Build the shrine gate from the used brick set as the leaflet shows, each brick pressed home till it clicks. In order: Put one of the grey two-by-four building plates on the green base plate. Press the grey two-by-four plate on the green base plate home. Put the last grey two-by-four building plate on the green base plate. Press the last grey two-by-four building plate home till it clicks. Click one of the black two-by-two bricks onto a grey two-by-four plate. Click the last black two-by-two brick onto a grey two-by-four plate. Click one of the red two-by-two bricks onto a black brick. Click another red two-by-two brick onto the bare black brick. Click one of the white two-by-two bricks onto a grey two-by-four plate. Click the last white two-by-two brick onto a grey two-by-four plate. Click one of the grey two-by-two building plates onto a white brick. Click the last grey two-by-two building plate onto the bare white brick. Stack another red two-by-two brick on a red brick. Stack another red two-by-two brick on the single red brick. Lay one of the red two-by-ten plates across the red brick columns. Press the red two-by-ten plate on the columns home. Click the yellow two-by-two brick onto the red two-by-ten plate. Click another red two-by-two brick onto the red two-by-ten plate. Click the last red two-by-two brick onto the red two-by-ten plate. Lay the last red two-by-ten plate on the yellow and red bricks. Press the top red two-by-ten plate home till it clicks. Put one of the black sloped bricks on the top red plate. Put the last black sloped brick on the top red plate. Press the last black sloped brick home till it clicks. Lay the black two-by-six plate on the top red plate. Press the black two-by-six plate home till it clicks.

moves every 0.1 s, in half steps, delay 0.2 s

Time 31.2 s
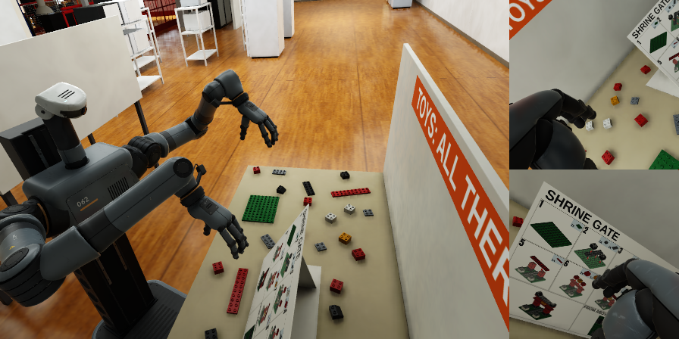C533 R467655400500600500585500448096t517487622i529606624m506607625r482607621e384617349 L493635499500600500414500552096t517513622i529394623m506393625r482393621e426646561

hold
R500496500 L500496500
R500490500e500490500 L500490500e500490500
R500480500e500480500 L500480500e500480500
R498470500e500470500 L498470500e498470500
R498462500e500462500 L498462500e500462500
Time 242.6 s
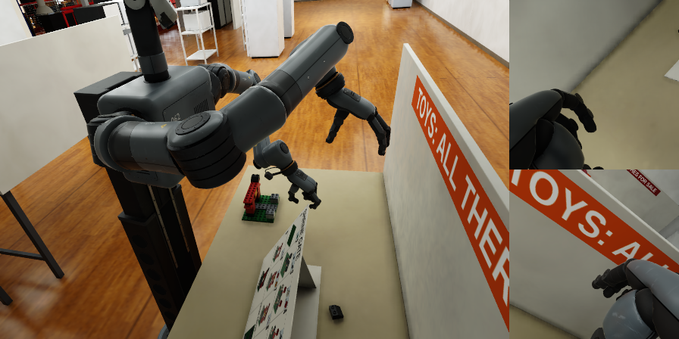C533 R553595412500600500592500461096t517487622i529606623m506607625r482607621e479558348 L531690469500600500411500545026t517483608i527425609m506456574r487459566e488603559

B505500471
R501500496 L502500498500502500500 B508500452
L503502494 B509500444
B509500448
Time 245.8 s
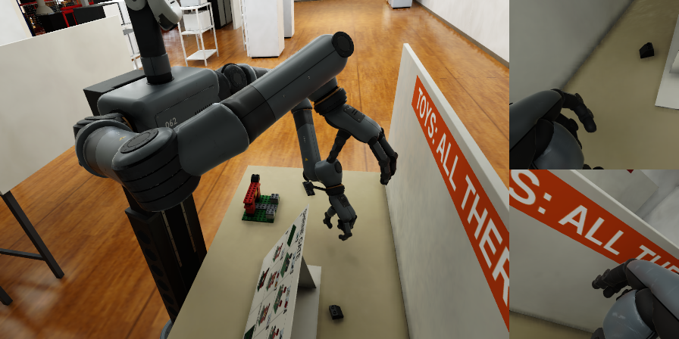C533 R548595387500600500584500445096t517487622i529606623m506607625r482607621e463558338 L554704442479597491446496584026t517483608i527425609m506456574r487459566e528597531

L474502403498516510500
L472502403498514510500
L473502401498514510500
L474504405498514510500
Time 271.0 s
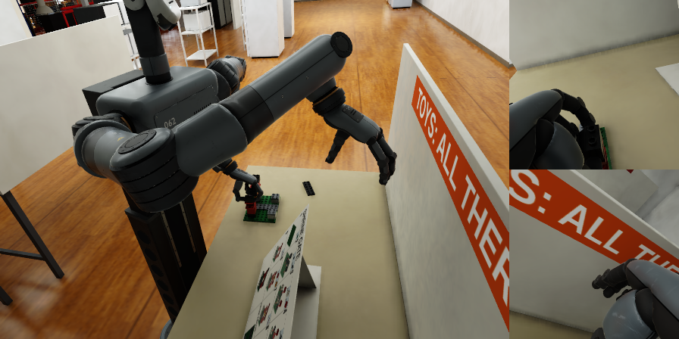C533 R547595387500600500584500445096t517487622i529606623m506607625r482607621e463558338 L480693483500593462400500500012t518473603i526432609m506455564r486457556e476588560

L502534504e496522498
Le496524496
hold
hold
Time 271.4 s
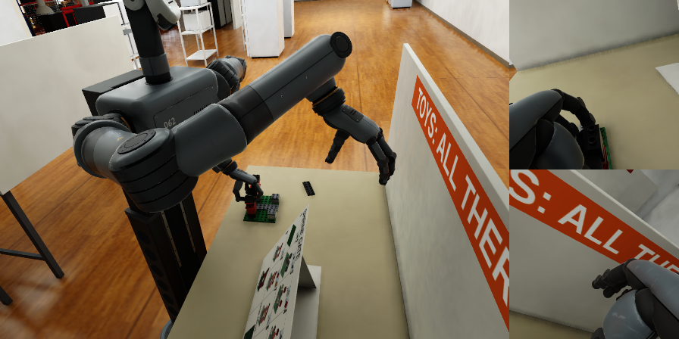C533 R547595387500600500584499445096t517487622i529606623m506607625r482607621e463558338 L480693483501593463400501500012t518473603i526432609m506455564r486457556e476588560

hold
L502538504
L502542504
R506502502 L504502502500500500500
hold
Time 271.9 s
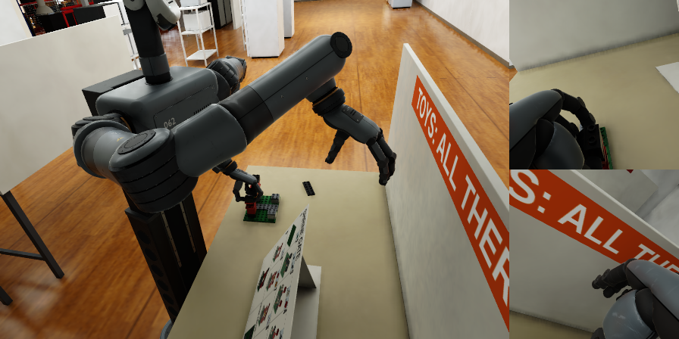C533 R547595387500600500584499445096t517487622i529606623m506607625r482607621e463558338 L480693483501593464400501501013t518473603i526432609m506455564r486457556e477588560

hold
hold
hold
L500500500
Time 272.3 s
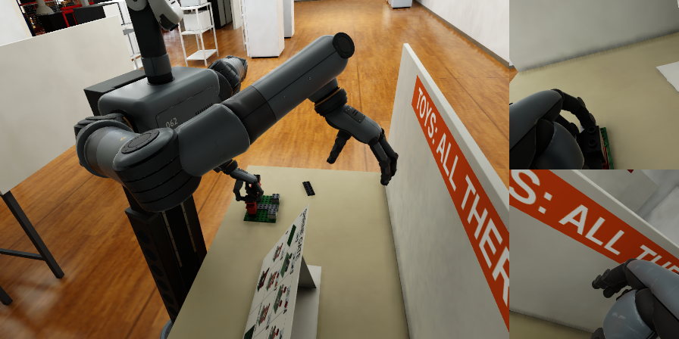C533 R548596387500600500584500445096t517487622i529606623m506607625r482607621e463558338 L480692484500593464400501501013t517473605i526433610m506455564r486457556e477588560

L500496502t502491498i499514494
L500496502t501497499i500505498
Lt501500499i500499500
Lt501501499i500499500
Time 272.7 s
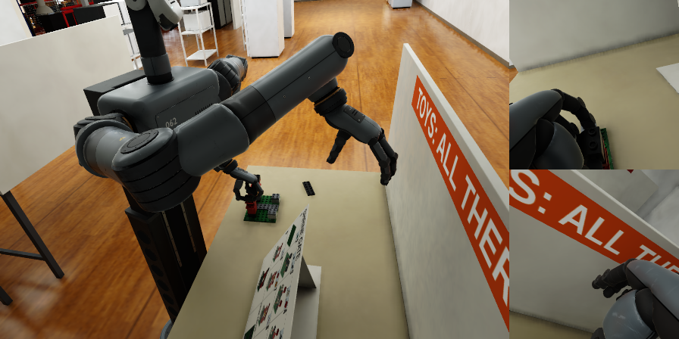C533 R548596387500600500584500445096t517487622i529606623m506607625r482607621e463558338 L480692484500593464400501500013t516474606i526433610m506455564r486457556e477587560

Lt500502500i500499500
Lt500503501i500499500
Lt500506501i501494499m500500502r500501502
Lt501508501i501493499m500501505r500501505
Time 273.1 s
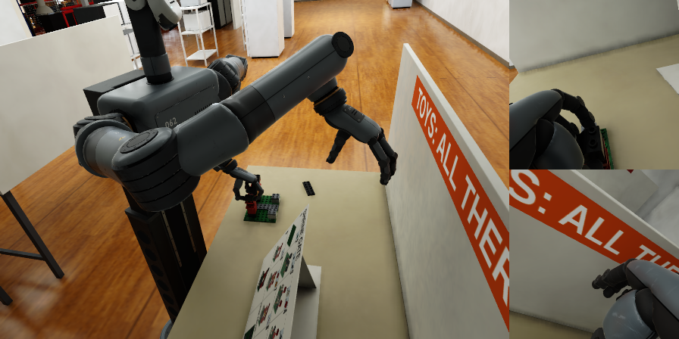C533 R547595387500600500584500445096t517487622i529606623m506607625r482607621e463558338 L480692484501593463400501500016t517475606i526430610m506455564r486457556e477587560

Lt500506500i500495499m500502507r500501505
Lt500503501i500499500m500501507r500501505
L500498498502500500500m500500506r500501505
L500494498514500500500i500501500r500501505e504506498
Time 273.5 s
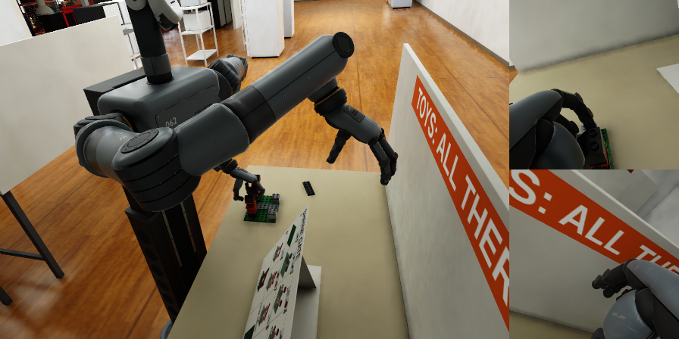C533 R548595387500600500584500445096t517487622i529606623m506607625r482607621e463558338 L480692484501593463400501500026t517483607i527423609m506457570r487458561e477587560

L502490500526500501500e506508498
L502488500532500501500m500500501e494514498
L500486498536500501500
L498486498534500501500
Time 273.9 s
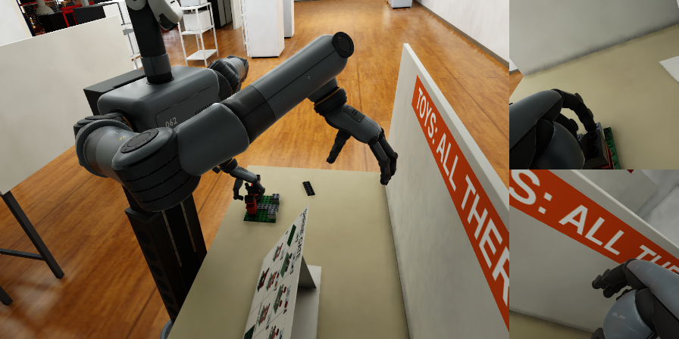C533 R548595387500600500584500445096t517487622i529606623m506607625r482607621e463558338 L481690484501597475400501501026t517483608i527424609m506456574r487460566e478588560

L500488498530500501500
L500494500518500500500
hold
hold
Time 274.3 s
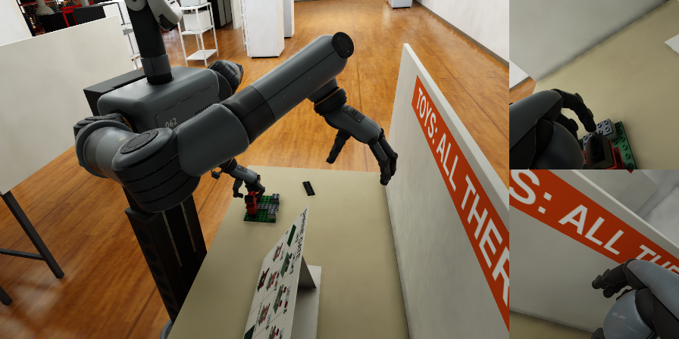C533 R547595387500600500584500445096t517487622i529606623m506607625r482607621e463558338 L481688484500600498400500500026t517483608i527424609m506456575r487460566e472592560

hold
L500508498502502500500
L500512496t500497500i500503500
L500510496t500495500i499505500
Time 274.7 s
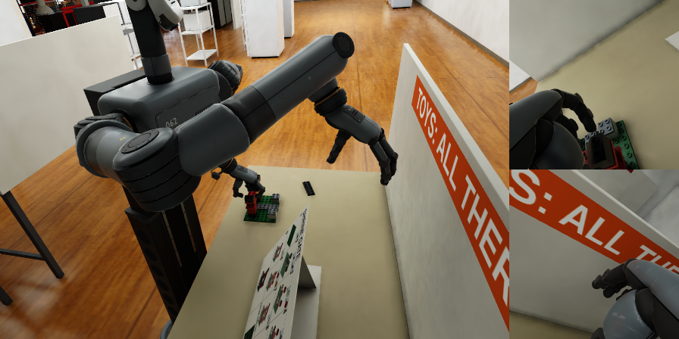C533 R548596387500600500584500445096t517487622i529606623m506607625r482607621e463558338 L481688485500600499400500500026t517483608i527424609m506456575r487460566e471593560

Lt500495500i499505500
Li499505500
Lt500498500i500505500
Lt500498500i500505500
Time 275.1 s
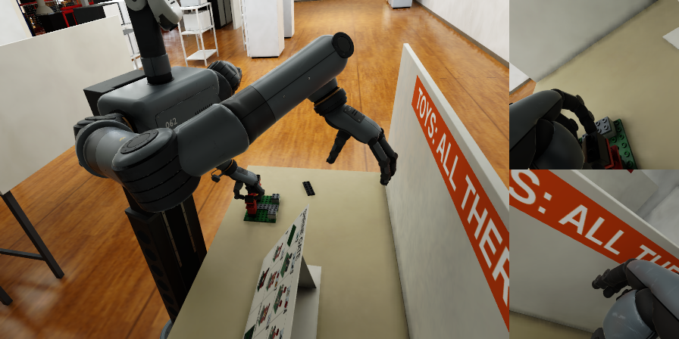C533 R548595387500600500584500445096t517487622i529606623m506607625r482607621e463558338 L481689484500600500400500501019t517479608i526429609m506456575r487460566e470595559

Lt500501500i500505500
Lt501497499i500505498m500500499r500500499
Lt501490497i499509495m500500497r500500497
Lt502484494i499513492
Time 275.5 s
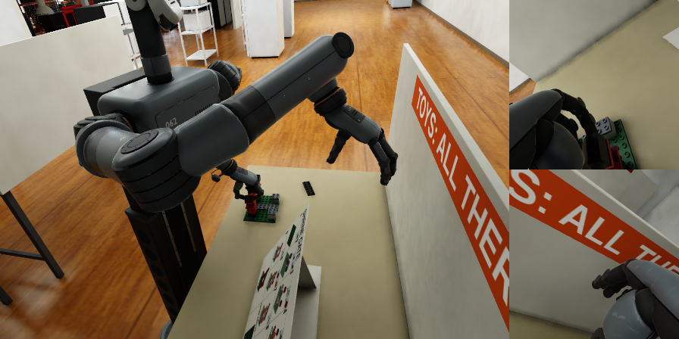C533 R548596387500600500584500445096t517487622i529606623m506607625r482607621e463558338 L481689484500600500400500501017t517479608i526434610m506456575r487460566e471595559

Li499513493m500500497r500500497
Lt502483494i499516492m500500497r500500497
Lt502484495m500500497r500500497
Lm500500497r500500497
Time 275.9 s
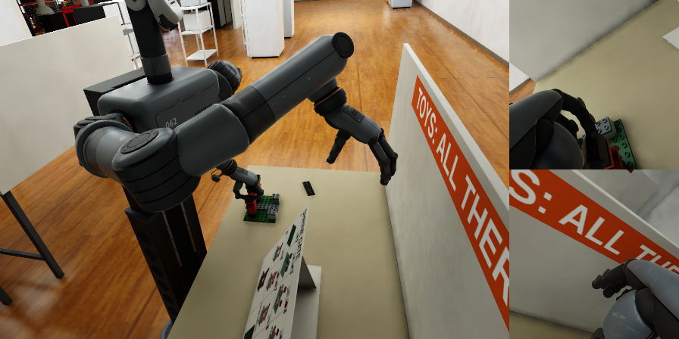C533 R548596387500600500584500445096t517487622i529606623m506607625r482607621e463558338 L481689484500600500400500501014t517476607i526434609m506456571r487460563e471595559

Lm500500497r500500497
hold
L502502500t502484494m500500497r500499498
L502506502
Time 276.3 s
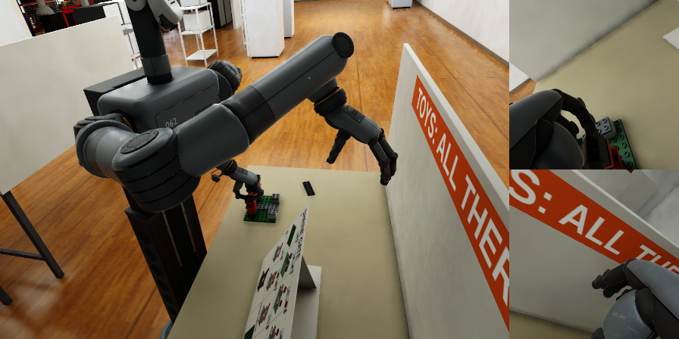C533 R548596387500600500584500445096t517487622i529606623m506607625r482607621e463558338 L481689484500600500400500501014t517476608i526434609m506456567r487460559e470595559

L500510502
L498514504m500499498r500499499
L498518506
L498518506
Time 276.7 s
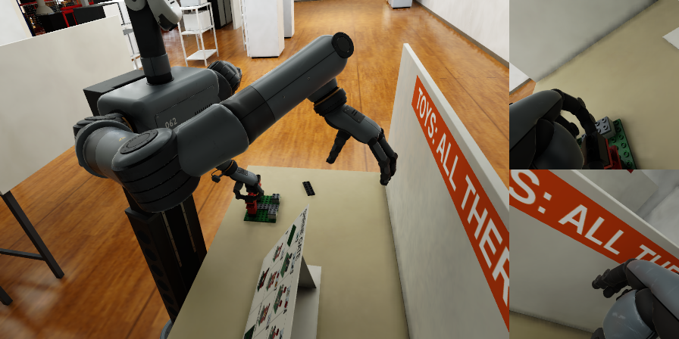C533 R547595387500600500584500445096t517487622i529606623m506607625r482607621e463558338 L481690484500600500400500501014t517475608i526434609m506456565r487459558e470595559

L498518506
hold
hold
L500508504
L500502500t502488496i499513495
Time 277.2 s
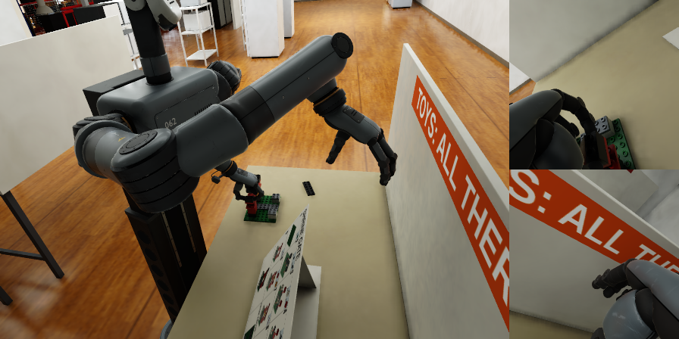C533 R547596387500600500584500445096t517487622i529606623m506607625r482607621e463558338 L481691484501600499400501501015t516475607i526433608m506455563r487458557e470596559

L500500500t501496499i500505499
L500498500t500501500i500499500
L500496500t500502500
L502494500t500502499i500498499
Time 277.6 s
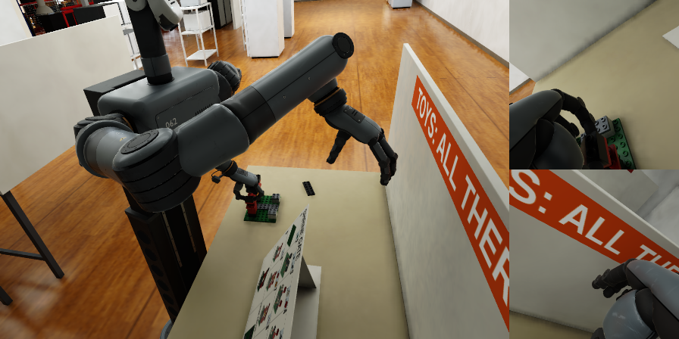C533 R548596387500600500584500445096t517487622i529606623m506607625r482607621e463558338 L481691484500600500400500501015t517475608i526433609m506455563r487458557e470596559

L502482500t500503499i500498499
L504470502t500506501i501494500m500500502r500501501
L516462512t500506501i500494501m500501506r500501505
L533464523500496500500t500503500m500502507r500501505e562452504
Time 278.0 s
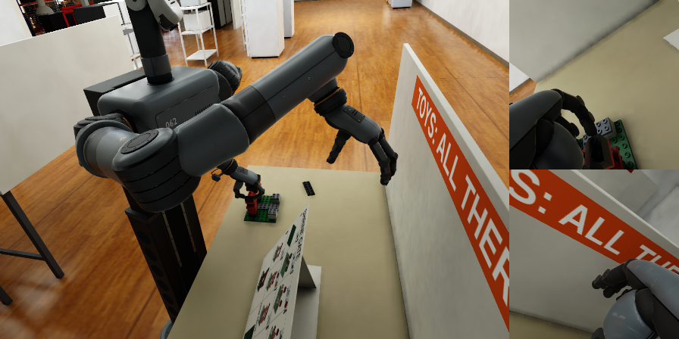C533 R548595387500600500584500445096t517487622i529606623m506607625r482607621e463558338 L481688484500600500400500501019t517479607i526430608m506455563r487458557e470594559

L555486537500494500500m500501507r500501506e586448496
L575510552500492500500t501500500i500499500m500500506r500501505e586444488
L588526560500488500500e578446484
L594532564500486500500r500500502
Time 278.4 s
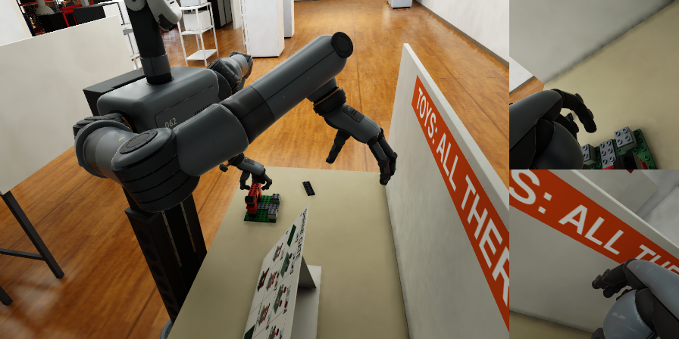C533 R547595387500600500584500445096t517487622i529606623m506607625r482607621e463558338 L490683490500600500400500498025t517483607i527425609m506457571r487460563e482584560

L596534566502486498500r500500501
L596532566502486498500r500500501
L594532566500484498500
L588530562500486500500
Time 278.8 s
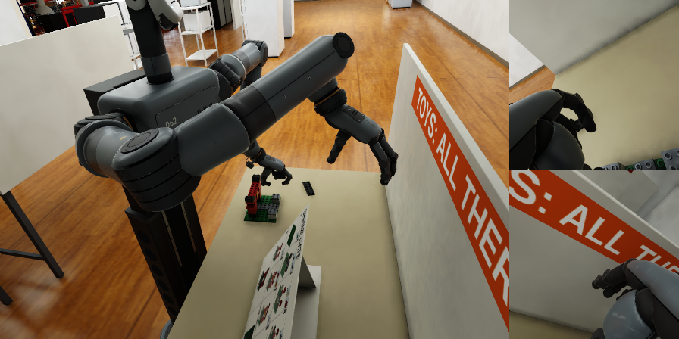C533 R548596387500600500584500445096t517487622i529606623m506607625r482607621e463558338 L511690504500600500401500488026t517483608i527425609m506457574r487460566e497574556

L579526556502488500500
L571524550502490500500
L559526542500492498500
L551530533500494498500
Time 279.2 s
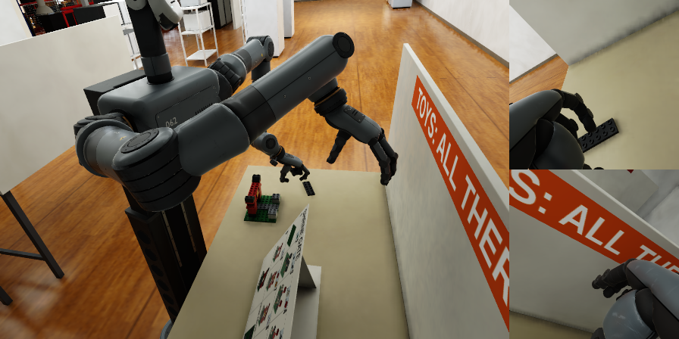C533 R548596387500600500584500445096t517487622i529606623m506607625r482607621e463558338 L529696517499600500402499478026t517483608i527425609m506457574r487460567e502570553

L535534525500496500500
L524534517500498500500
L512530510
L504524504
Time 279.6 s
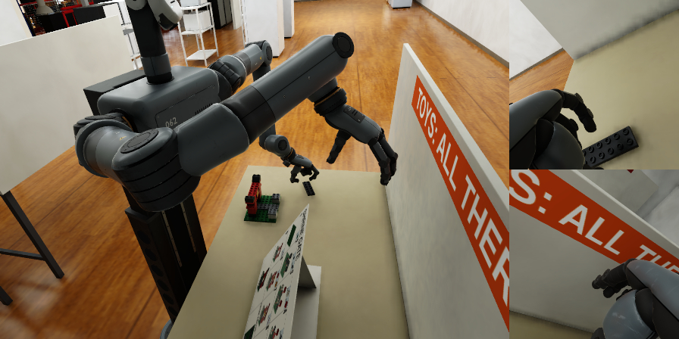C533 R548596387500600500584500445096t517487622i529606623m506607625r482607621e463558338 L539703524500600500403499475026t517483608i527425609m506457574r487460567e501575555

L500514500
hold
hold
hold
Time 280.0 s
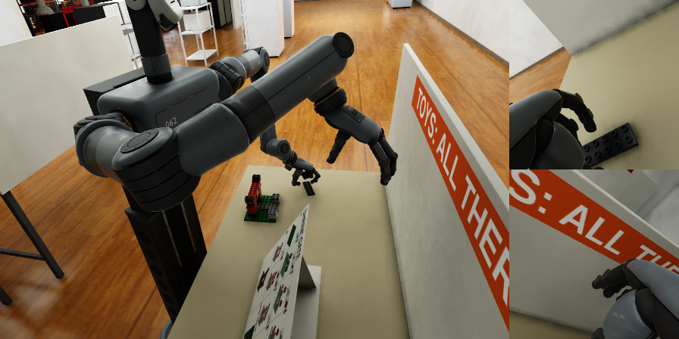C533 R548596387500600500584500445096t517487622i529606623m506607625r482607621e463558338 L540707525500600500403500474026t517483608i527425609m506457574r487460567e498581556

L508508502
L516516504500498500500
L518524506
L516526506t500497500i500503500
L512524504i500502500
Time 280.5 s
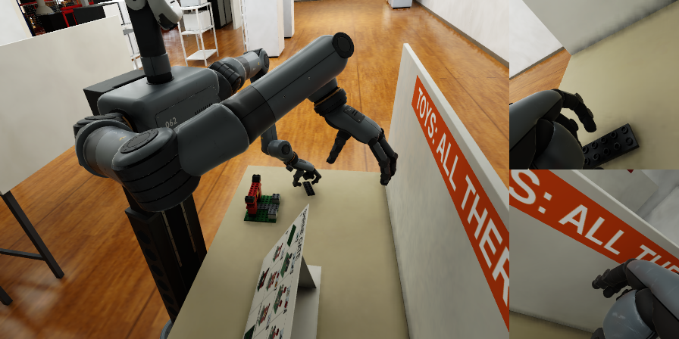C533 R548596387500600500584500445096t517487622i529606623m506607625r482607621e463558338 L541709525500600500404500474026t517483608i527425609m506457574r487460567e497583556

L506522502i500502500
L502518500i500501500
L500512498t500497499i500504499m500500498r500500498
L500506500t500501500i500501500m500500501r500499500
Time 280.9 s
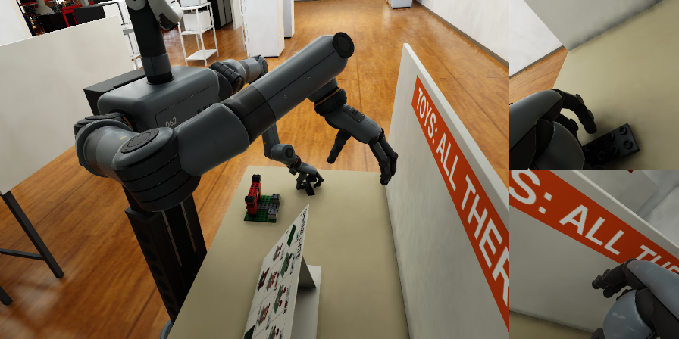C533 R548596387500600500584500445096t517487622i529606623m506607625r482607621e463558338 L544715526500600500404500474023t517481608i526427609m506457574r487460567e496589556

Lt499500500i500499501m500500501r500500501
Lt500501500r500500501
Lt500499500i500502501
Lt500496501i500504501
hold
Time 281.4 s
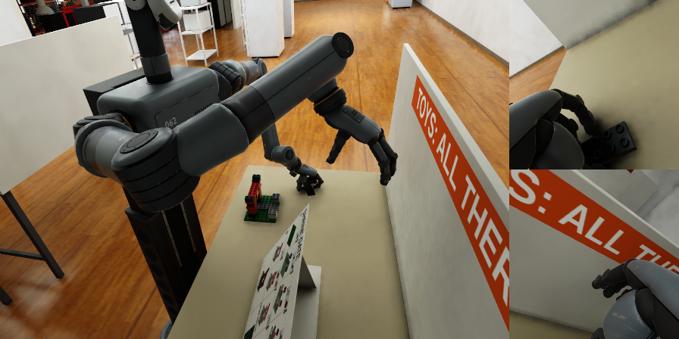C533 R547596387500600500584500445096t517487622i529606623m506607625r482607621e463558338 L544716526500600500404500474020t517479607i526429608m506457575r487460567e495591556

Lt500496500i500504500
Lt500497500i500502500
Lt500500499
Lt501498499i500504499m500500497r500500498
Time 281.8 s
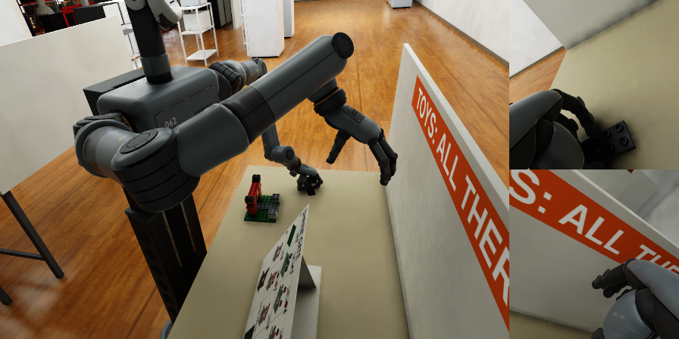C533 R547596387500600500584500445096t517487622i529606623m506607625r482607621e463558338 L544716526500600500404500474015t517476607i526432609m506457575r487460567e495591556

Lt501496499i500506498r500500497
Lm500500497r500500497
Lt500494499i499506498m500500497r500500497
Lm500500497r500500497
Lm500500497r500500497
Lm500500497r500500497
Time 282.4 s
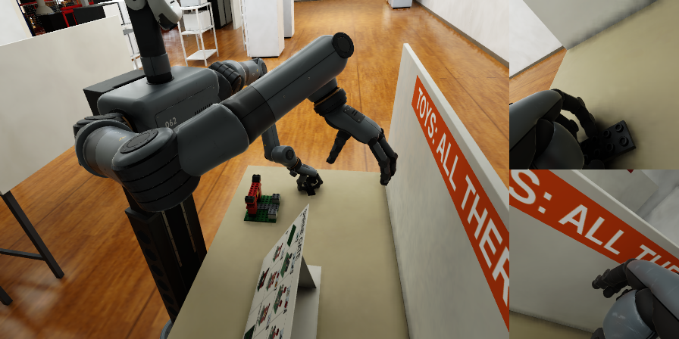C533 R548596387500600500584500445096t517487622i529606623m506607625r482607621e463558338 L544716526500600500404500474014t517476607i526433608m506456571r487460563e495591556

L498500502
L498488502m500500497r500499497
L498470500
L500448500
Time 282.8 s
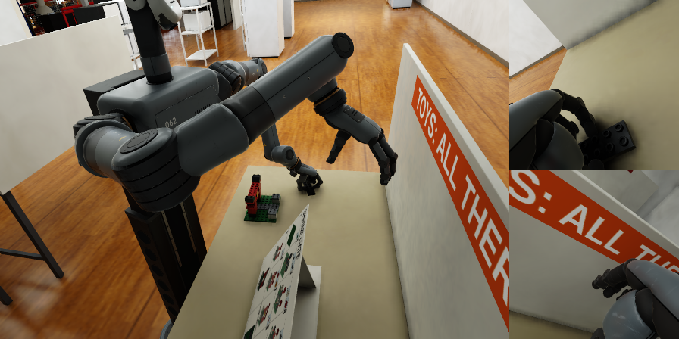C533 R548596387500600500584500445096t517487622i529606623m506607625r482607621e463558338 L544716526500600500404500474014t517475607i526433609m506456567r487460560e495591556

L496432498500504500500m500499498r500499499
L478422491498508500500
L456420481496512500500
L427434466496514500500
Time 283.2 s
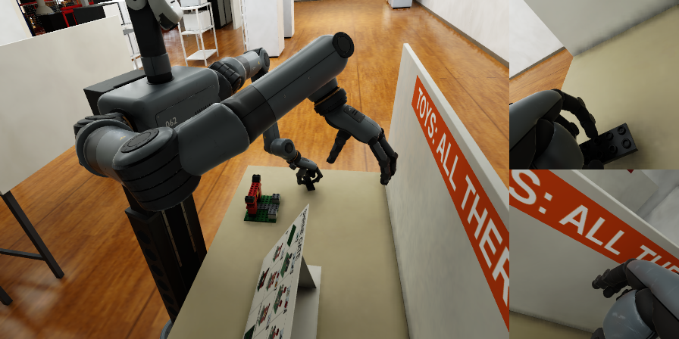C533 R548596387500600500584500445096t517487622i529606623m506607625r482607621e463558338 L544706526500600500403500474014t517475608i526434608m506456565r487458557e499579555

L401452455496516502500
L389462453494518502500
L389466453494518500500
L391468453494518500500e494504506
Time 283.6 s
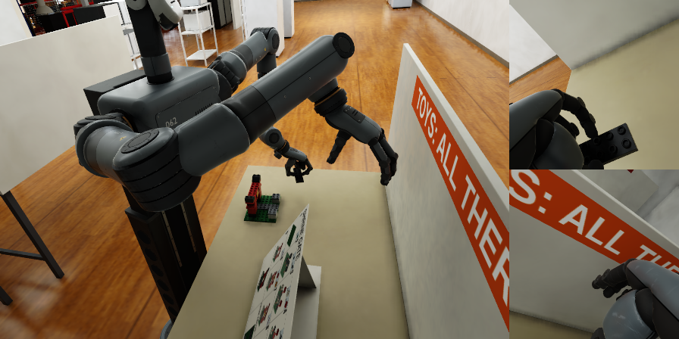C533 R548596387500600500584500445096t517487622i529606623m506607625r482607621e463558338 L529692520499600497401499484014t517475608i526434608m506455564r487458557e508562549

L399472455496516502500e488510512
L409474458496514502500e484514516
L415476464496512502500e478518517
L427482468496510502500
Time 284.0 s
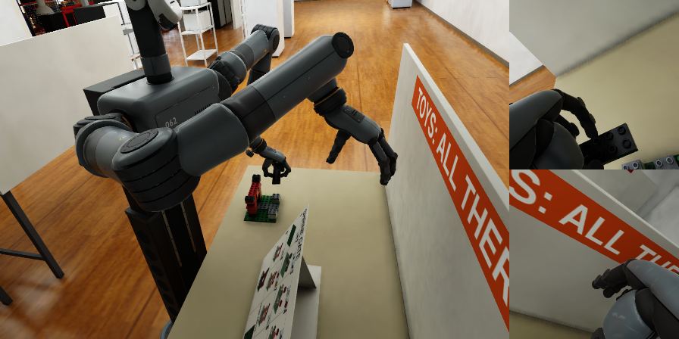C533 R548595387500600500584500445096t517487622i529606623m506607625r482607621e463558338 L507685510499600494400499497014t517475608i526434608m506455564r487458557e507561549

L435492472498508502500
L449506477498506502500
L462520485498504502500
L480526491
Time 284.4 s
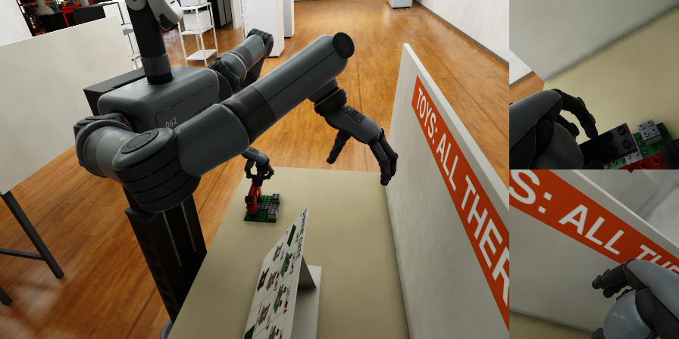C533 R548596387500600500584500445096t517487622i529606623m506607625r482607621e463558338 L490681502497600492400498505014t517475608i526434608m506455564r487458557e501566554

L494524496
L498514498
L500504500
hold
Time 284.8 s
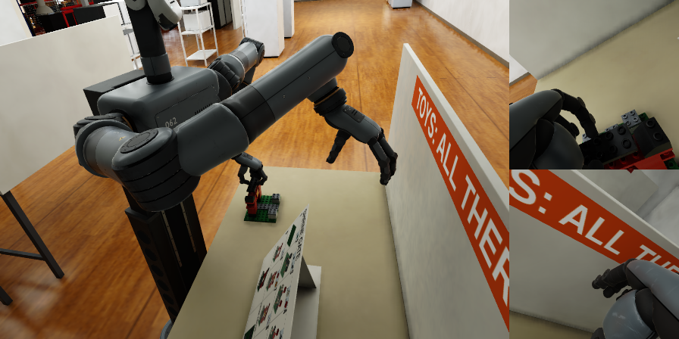C533 R548595387500600500584500445096t517487622i529606623m506607625r482607621e463558338 L485685500497600491400497507014t517475608i526434608m506455564r487458557e494573557

hold
L500506500
L498510500
L498512500502500500500
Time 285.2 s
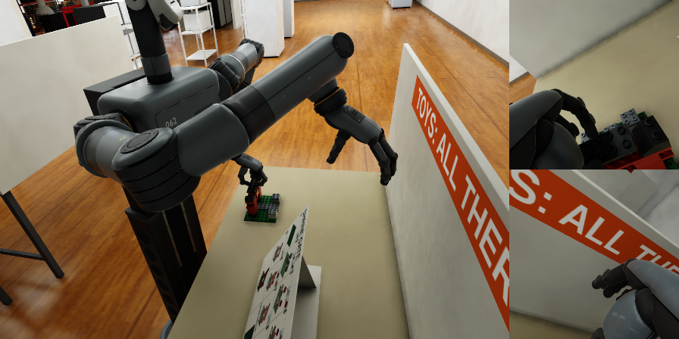C533 R548596387500600500584500445096t517487622i529606623m506607625r482607621e463558338 L485686500496600491400497507014t517475608i526434608m506455564r487458557e493574557

L498512500
L500514500
L500512500
L500508502
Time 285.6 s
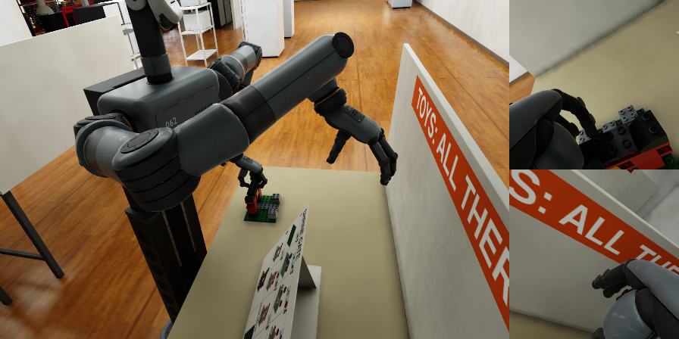C533 R548596387500600500584500445096t517487622i529606623m506607625r482607621e463558338 L485689500496600492400497507014t517475608i526434608m506455564r487458557e491576558

L500504502
L500504502
hold
hold
L500502500t501497499i500503499
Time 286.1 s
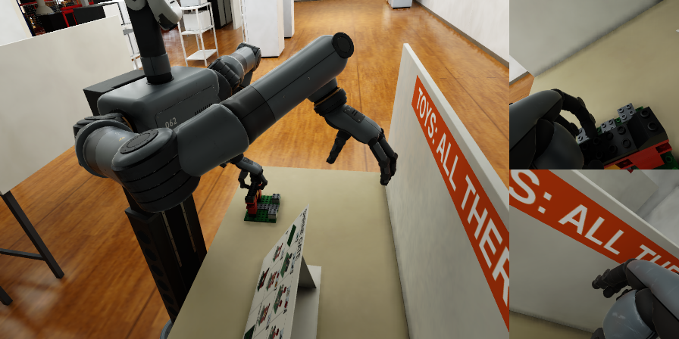C533 R548596387500600500584500445096t517487622i529606623m506607625r482607621e463558338 L485690500497600492400497507014t517475608i526434608m506455564r487458557e490577558

L500498500t500500501i500501500
L500488500t500501500i500499500
L500480500t500502500i500498500
L500482498502514498500t500503499i500497500m500500501
L500492498502528498500t501496500i500503501m500501511r500502510
L500500500502534498500
